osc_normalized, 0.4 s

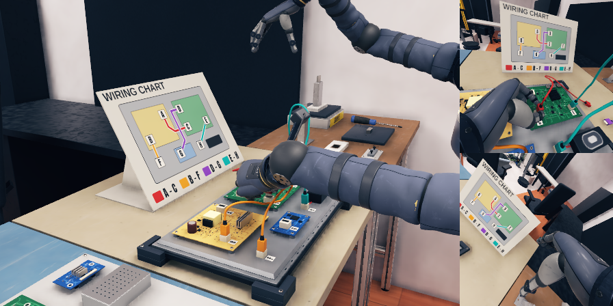R 606 -165 340, 0 0 -100, 100 0 0, 96, tips 15 -12 123, 21 106 124, 4 106 125, -13 107 122, -28 104 102. L 538 247 81, -15 -72 -68, -98 21 -2, 5, tips 16 -32 124, 16 -59 126, 7 -45 62, -10 -43 56, -22 -42 51. Camera 383 1068 425, 26 -91 -31, -96 -28 0

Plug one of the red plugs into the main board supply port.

[0.000, 0.000, 0.000, 0.000, 0.000, 0.000, -1.00, 0.000, 0.000, 0.000, 0.000, 0.000, 0.000, 0.000, 0.000, 0.000, 0.000, 0.000, 0.000, 0.000, 0.000, 0.000, -0.002, 0.000, -0.027, 0.000, 0.000, 0.000, 1.00, 0.000, 0.000, 0.000, 0.000, 0.000, 0.000, 0.000, 0.000, 0.000, 0.000, 0.000, 0.000, 0.000, 0.000, 0.000]
